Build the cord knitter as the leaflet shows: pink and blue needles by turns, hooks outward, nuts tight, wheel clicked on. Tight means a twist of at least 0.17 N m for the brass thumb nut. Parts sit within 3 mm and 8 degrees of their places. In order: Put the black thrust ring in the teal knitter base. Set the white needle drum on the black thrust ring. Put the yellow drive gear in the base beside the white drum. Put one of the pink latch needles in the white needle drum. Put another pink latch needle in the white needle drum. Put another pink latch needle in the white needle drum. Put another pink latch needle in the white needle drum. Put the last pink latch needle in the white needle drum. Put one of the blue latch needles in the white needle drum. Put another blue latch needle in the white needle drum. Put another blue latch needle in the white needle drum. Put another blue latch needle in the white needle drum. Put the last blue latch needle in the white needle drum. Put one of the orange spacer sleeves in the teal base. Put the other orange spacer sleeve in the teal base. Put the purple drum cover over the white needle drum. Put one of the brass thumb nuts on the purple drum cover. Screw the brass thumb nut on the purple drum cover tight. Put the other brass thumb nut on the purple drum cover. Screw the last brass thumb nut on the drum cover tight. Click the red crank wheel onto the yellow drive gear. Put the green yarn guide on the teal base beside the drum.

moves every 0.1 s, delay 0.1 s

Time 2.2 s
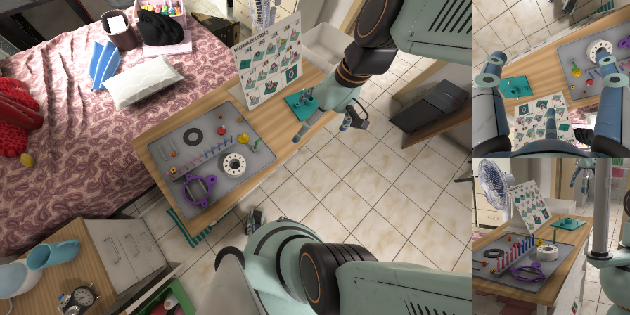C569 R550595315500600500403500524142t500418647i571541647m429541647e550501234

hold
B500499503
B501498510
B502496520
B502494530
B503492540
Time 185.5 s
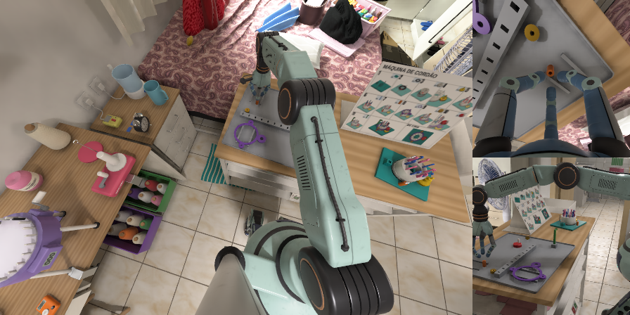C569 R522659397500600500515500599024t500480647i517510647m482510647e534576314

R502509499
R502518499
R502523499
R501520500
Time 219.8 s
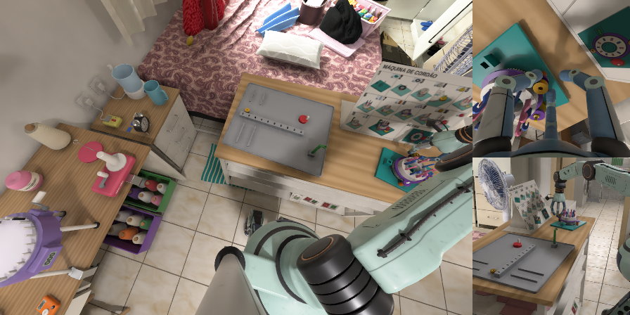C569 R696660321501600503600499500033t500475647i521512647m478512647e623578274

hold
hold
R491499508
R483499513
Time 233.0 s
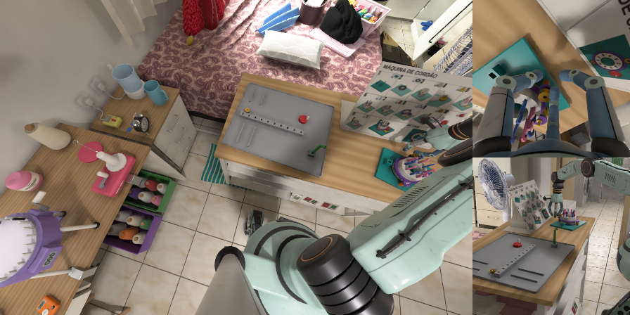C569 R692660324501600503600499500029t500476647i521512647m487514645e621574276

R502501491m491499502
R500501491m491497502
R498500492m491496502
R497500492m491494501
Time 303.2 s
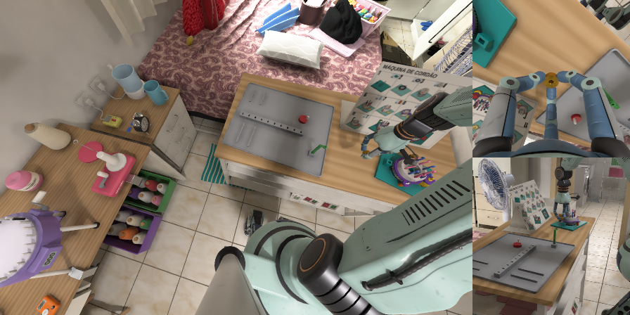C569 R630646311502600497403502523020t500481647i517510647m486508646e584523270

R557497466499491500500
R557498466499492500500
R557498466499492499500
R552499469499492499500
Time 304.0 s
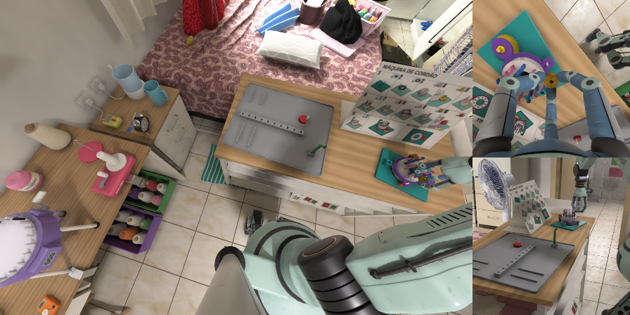C569 R673647286502600497400502501020t500481647i516510647m486508646e607533260

R501520500m503498499
R500512500
hold
hold
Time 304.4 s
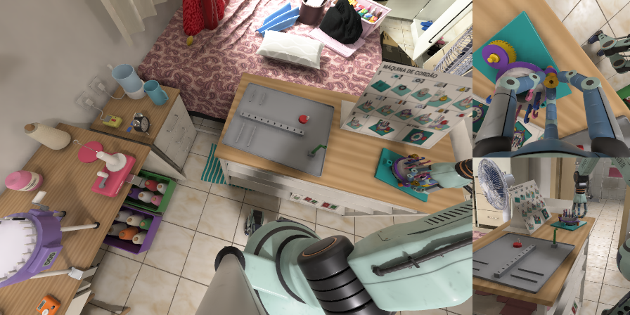C569 R675656285502600496400502500021t500481646i516510647m486508646e611538262

hold
R499502503
R499504505501500501500
R500506503
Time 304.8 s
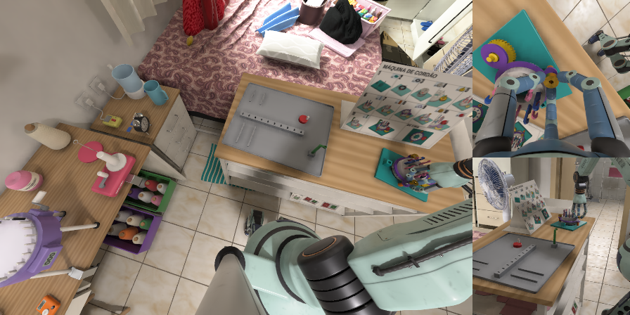C569 R674656286503600497400503500021t500481646i516510647m486508646e611538262

R500507501
R500505500
hold
hold
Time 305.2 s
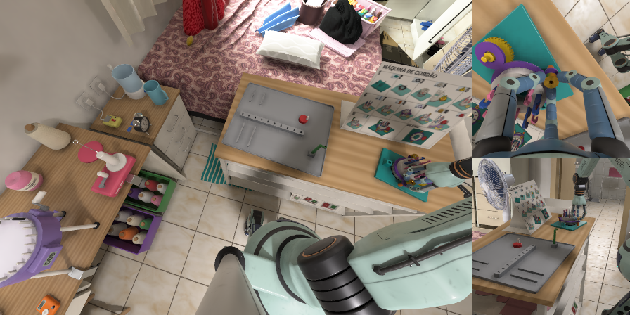C569 R674659286502600497400502500021t500481646i516510647m486508647e612540262

hold
R500502500
R500503500t500505498i495495497
Rt500502499i498498499m501499499
Rt500499500i501501500m499501500
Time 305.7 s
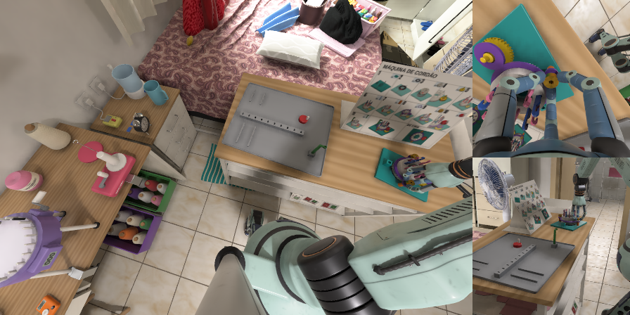C569 R674659286502600497400502500021t500481646i516510647m486508647e612541263

Rt500497500i503502500m497502500
Rt500495500i504502500m496503500
hold
Rt500499500m496502500
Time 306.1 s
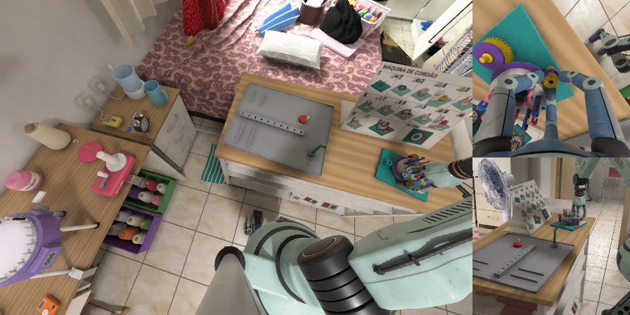C569 R674660286502600497400502500027t500477647i519511647m483510646e612541263

R500501500
hold
R500501500
R500502500t500499500
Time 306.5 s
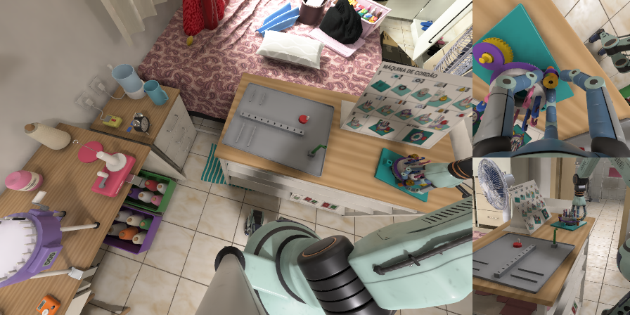C569 R674660286502600497400502500032t500476647i521512647m480512646e612541263

hold
hold
hold
R496500493502499501500
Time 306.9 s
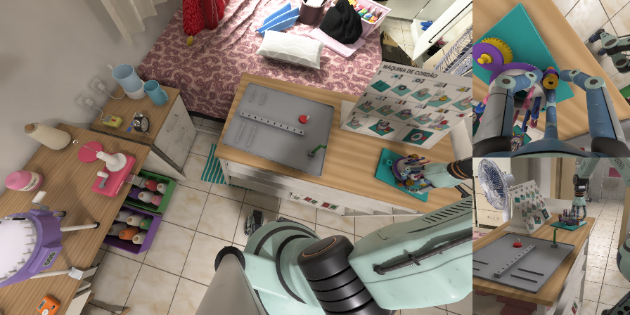C569 R674660286502600497400502500033t500475647i521512647m479512646e612541263

R493500485503499502500
R495499481
R498499482
R499500489
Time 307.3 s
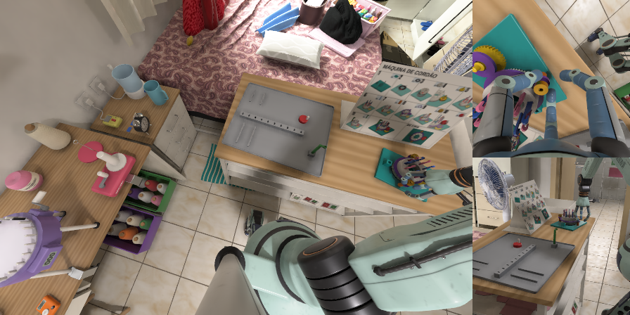C569 R673660280500600500400500499033t500475647i521512647m479512646e612539260

hold
hold
hold
R509500492
R517500487
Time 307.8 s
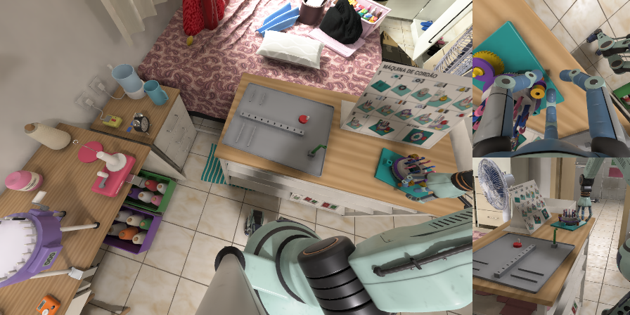C569 R672660278500600500400500499033t500475647i521512647m479512646e612538258

R514500496
R507500508
R500500510m497497500
R497500508m494498501
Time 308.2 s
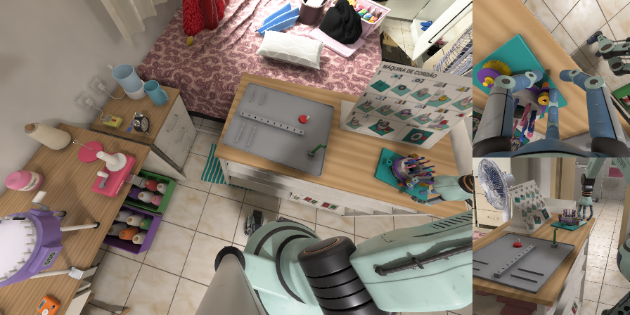C569 R677660276500600500400500499032t500475647i521512647m485516645e615540258

R496500507m491498503
R497500508m489499503
R498500508m488498503
R500500509m488497503
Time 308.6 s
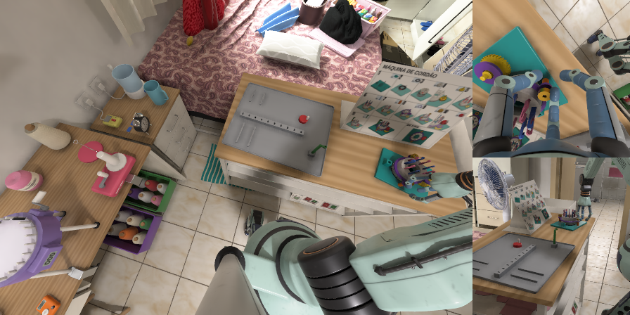C569 R676660279500600500400500499031t500475647i521512647m486516645e614540259

R502500509m489495502
R503500508m489494501
R500501508m492491500
R495501507m495489499
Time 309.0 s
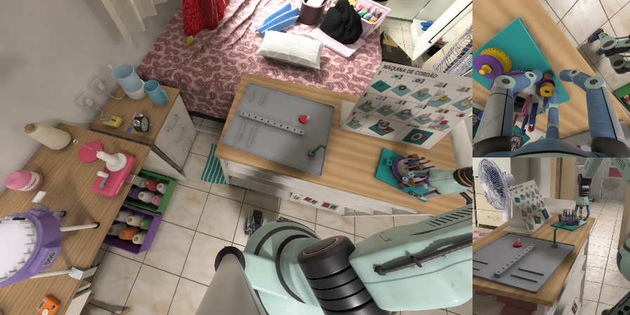C569 R676660282500600500400500499038t500475647i521512647m475519648e614541260

R491500495m501492499
R493499482m506500499
R504499478m506501499
R514500481m509502499
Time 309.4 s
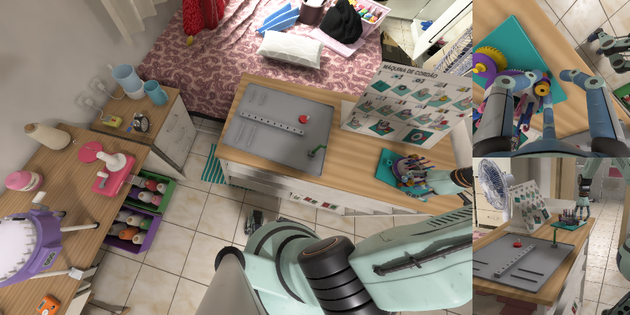C569 R673660279500600500400500499038t500475647i521512647m471510648e613539259

R514501495m508499498
R507500508
R500500510m502496499
R497500507m498498500
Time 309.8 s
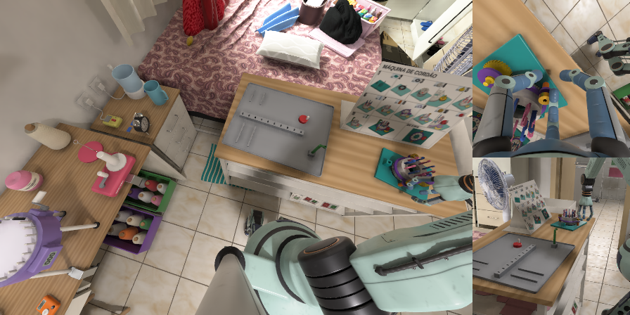C569 R677660276500600500400500499032t500475647i521512647m485516645e615540257

R496500506m494498502
R496501507m492499503
R498501509m490499503
R499501509m488498503
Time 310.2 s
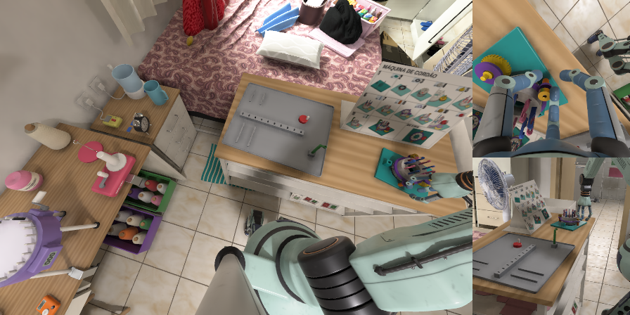C569 R676660279500600500400500499029t500475647i521512647m488514644e614540258

R502500508m488497503
R503500508m488496502
R500500510m489494502
R496500508m491491500
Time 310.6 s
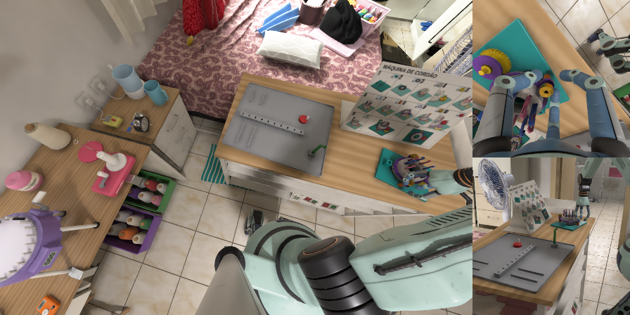C569 R676660281500600500400500499035t500475647i521512647m480520647e614541260

R492500495m495490499
R491500483m503497499
R495500486m506501499
R499500494m507500499
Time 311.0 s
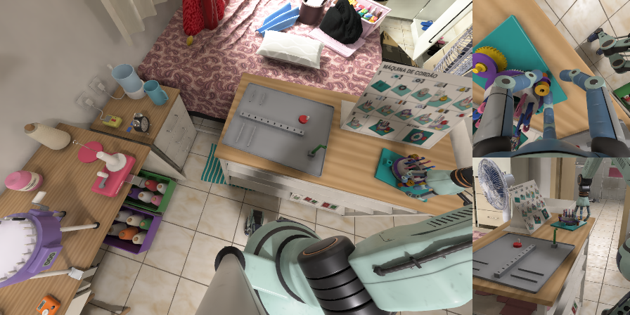C569 R673660280500600500400500499037t500475647i521512647m471510647e612538259

Rm505501499
Rm502501500
R501500499
R508500493
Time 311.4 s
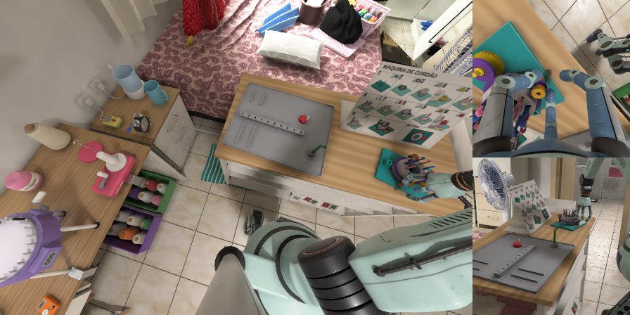C569 R673660278500600500400500499033t500475647i521512647m478511646e612538258

R515500488
R513500495
R507500507
R501500510
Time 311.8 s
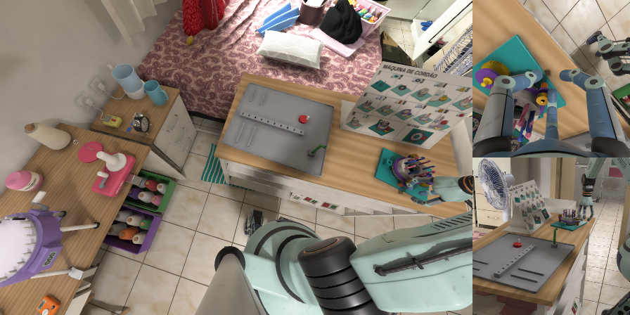C569 R677660275500600500400500499034t500475647i521512647m480515647e615540257

R497500508m496497501
R496500507m491495502
R497500508m489496502
R498500509m489498502
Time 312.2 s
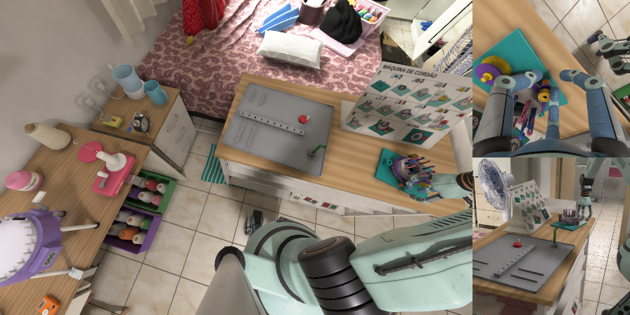C569 R676660278500600500400500499030t500475647i521512647m486515645e614540258

R500500509m488498502
R502500509m489497502
R504500508m488493502
R500500509m490490501
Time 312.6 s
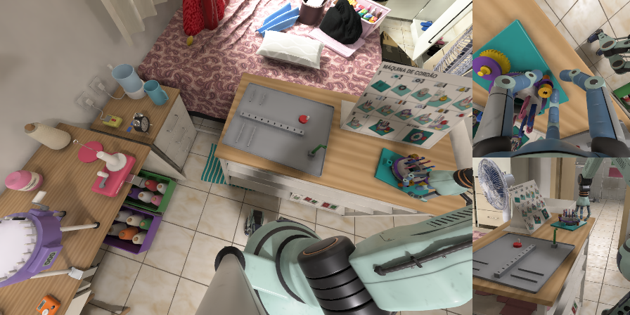C569 R675660281500600500400500499035t500475647i521512647m481518646e614540260

R495501507m495490500
R492500495m501493499
R493500482m506501499
R503500478m506500499
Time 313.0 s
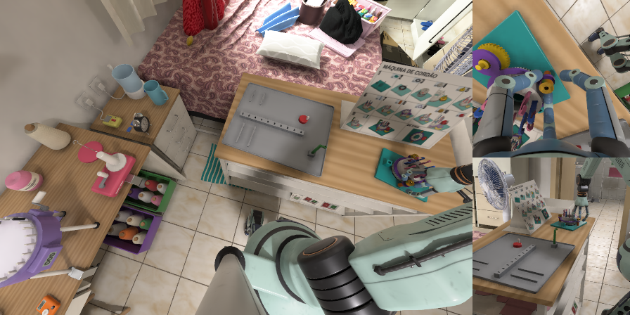C569 R674660282500600500400500499037t500475647i521512647m471509648e613540260

R514500481m508500498
R514500495m507499498
R507500508m505499499
R500500510
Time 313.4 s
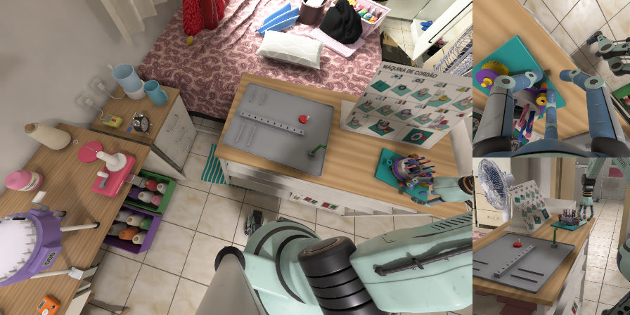C569 R677660275500600500400500499033t500475647i521512647m480514646e615540257

R497500507m497499501
R496500507m493500502
R496501508m491501503
R497501509m489501503
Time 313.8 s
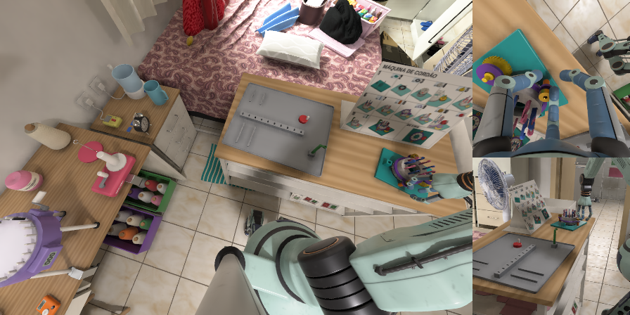C569 R676660278500600500400500499029t500475647i521512647m488513644e614540258

R499501508m489500503
R501501508m488500503
R502501508m489498502
R499500509
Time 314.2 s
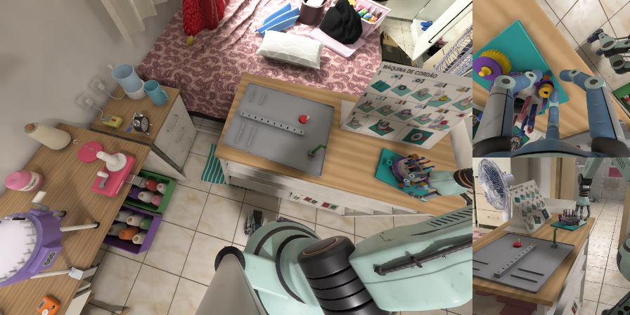C569 R676660281500600500400500499033t500475647i521512647m482517646e614540259

R495500507m494494501
R492500495m497492500
R493500482m504497499
R504500478m506499499
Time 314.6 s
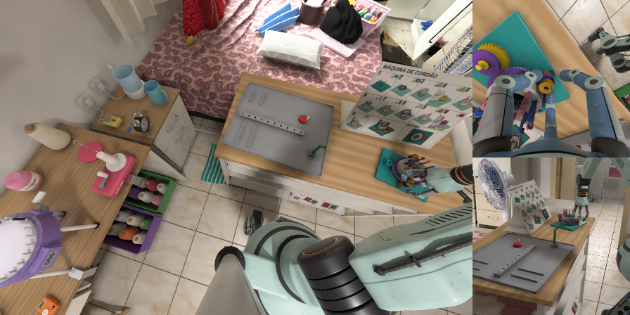C569 R674660282500600500400500499037t500475647i521512647m473513648e613539260

R514500482m507500499
R513501496m505499499
R507500508m503498499
R500500510
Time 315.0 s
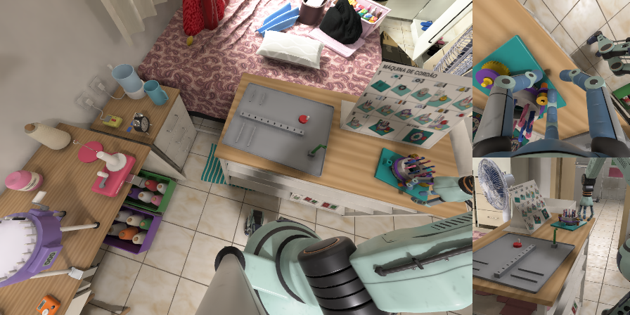C569 R677660275500600500400500499034t500475647i521512647m481516647e615540257

R497500507m495495500
R497500507m492496501
R497500508m489496502
R498500509m489499503
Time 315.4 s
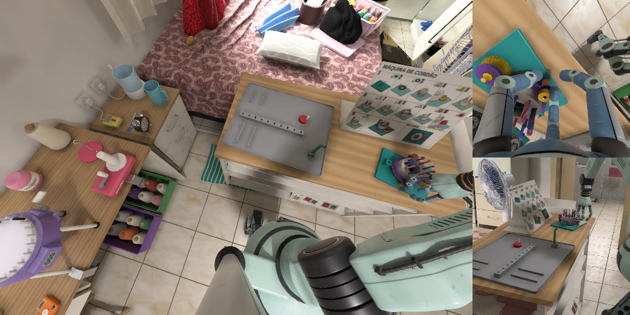C569 R676660278500600500400500499029t500475647i521512647m488514644e614540258

R500500509m487499503
R502500509m487499504
R503500509m488497503
R500500510m489494502
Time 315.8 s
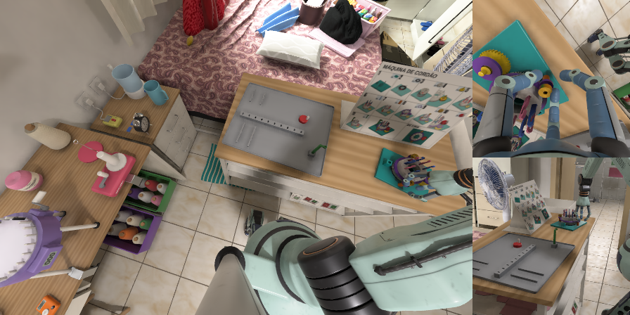C569 R675660281500600500400500499034t500475647i521512647m483518646e614540259

R495501507m493492500
R492501495m497492499
R493500482m504498499
R504499478m506501499
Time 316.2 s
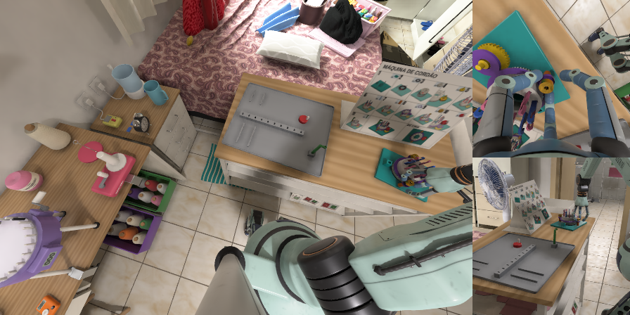C569 R674660282500600500400500499037t500475647i521512647m472511648e613540260

R514500482m507500499
R513501495m506499499
R507500507m504497499
R500500510
